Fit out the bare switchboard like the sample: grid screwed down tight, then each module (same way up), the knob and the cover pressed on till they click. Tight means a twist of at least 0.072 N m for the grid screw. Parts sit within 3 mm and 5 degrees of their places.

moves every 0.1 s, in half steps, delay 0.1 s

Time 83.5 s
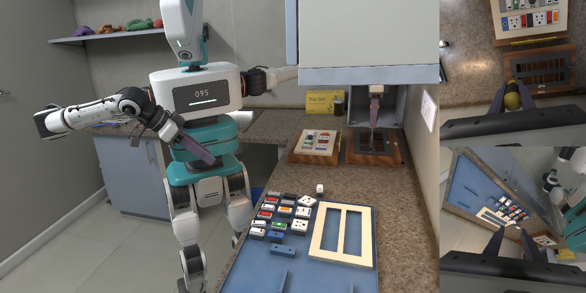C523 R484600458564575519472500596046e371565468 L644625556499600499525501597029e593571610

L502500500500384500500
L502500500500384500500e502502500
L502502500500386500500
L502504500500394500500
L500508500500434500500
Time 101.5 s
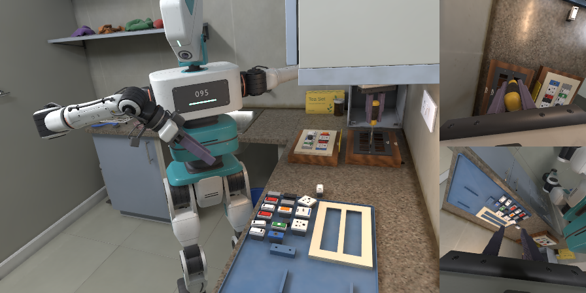C523 R484600458564575519472500596046e371564468 L645622556500600501401501488029e594572609

L498498500500454498500
L500500500500478500500
hold
L500500500
L498500500500500500500
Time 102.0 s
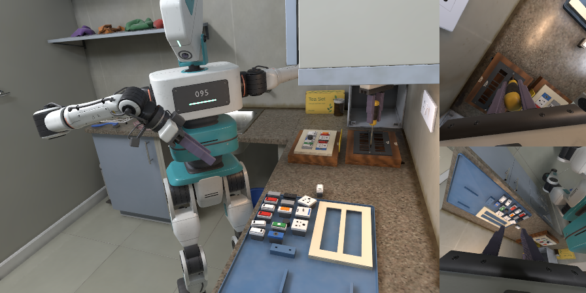C523 R484600458564575519472500596046e371564468 L645622556501600501409501459029e594572609

hold
hold
hold
Re500498500 L500514500e498508502
L500526498498500500500
L500526498
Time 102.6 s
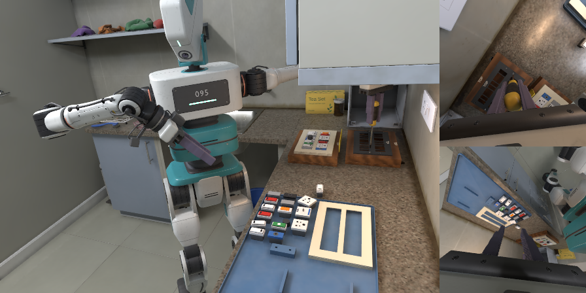C523 R484600458564575519472500596046e371564468 L644624557501600501409501459029e593572609

L498518500500508500500
L500508500500548500500
L500506498500592500500
L500504498500610500500e498502502
L500504498500614500500
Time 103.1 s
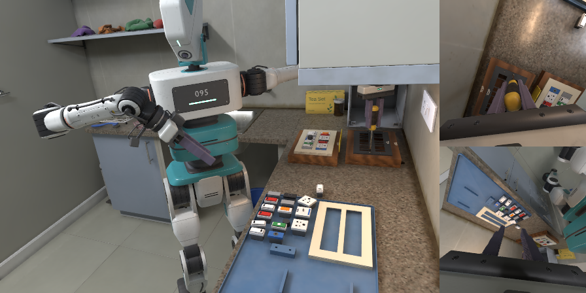C523 R484600458564575519472500596046e371564468 L644628556501600500400501495029e593572610

L500504500498614500500
L500504500498614500500e496502502
L500504498500616498500
L500504498500616498500
L500504500498616500500e496502502
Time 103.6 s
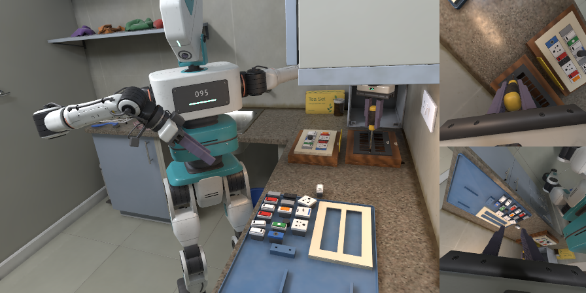C523 R484600458564575519472500596046e371564468 L644628556501600499450501586029e592572610

L500504500498616500500
L500504500500614498500
L500504498500614498500e498502500
L502504500498616500500
L502504500498616500500
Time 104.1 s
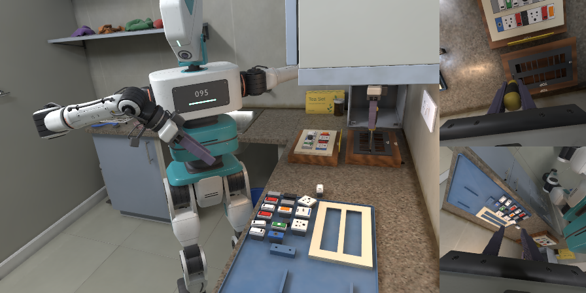C523 R484600458564575519472500596046e371564468 L643628557500600499554501584029e592572611

L502504498498614500500e500502498
L502504498500614500500
L502502498498616500500
L500502498498616500500e498500502
L500502498498616500500
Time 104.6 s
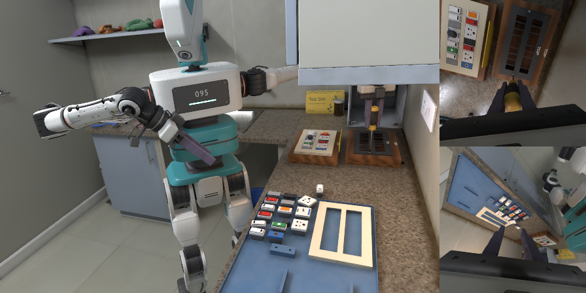C523 R484600458564575519472500596046e371564468 L644628557499600501599501490029e593572610

L502502498498616500500
L502502498498614500500e500502502
L500502498498614500500
L500502498498616500500
Re498500500 L500502498498616500500e500502500
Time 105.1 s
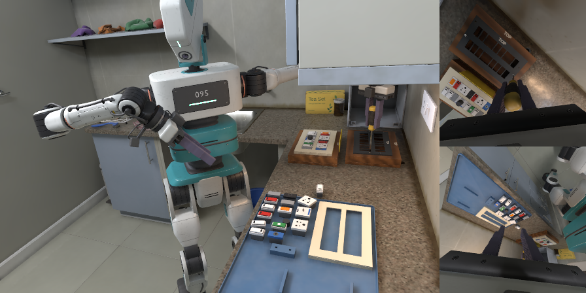C523 R484600458564575519472500596046e371564468 L644628557500600501536501407029e593572610

L500502496500614500500
L500502496500606502500
L500502498498566502500
L500502500498522502500
hold
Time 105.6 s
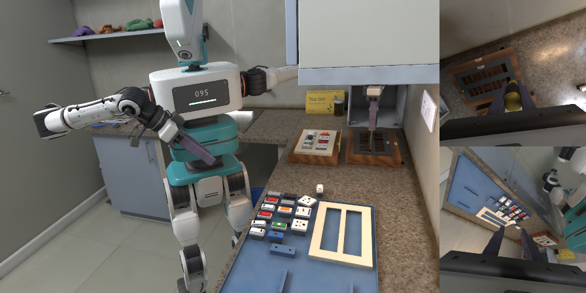C523 R484600458564575519472500596046e371564468 L644628556501600501446501416029e593571610

L500502498500500500500
hold
L500502500
L500500500
L500492500
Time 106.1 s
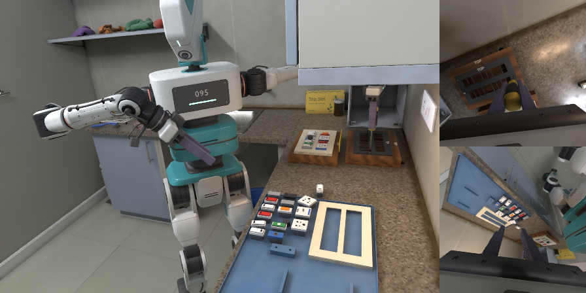C523 R484600458564575519472500596046e371564468 L644628556501600501444501417029e593571610

L500484500498490500500
L500486500500450500500e502504498
L500494502500406502500e504504498
L500498500500388502500
L498500500500386500500
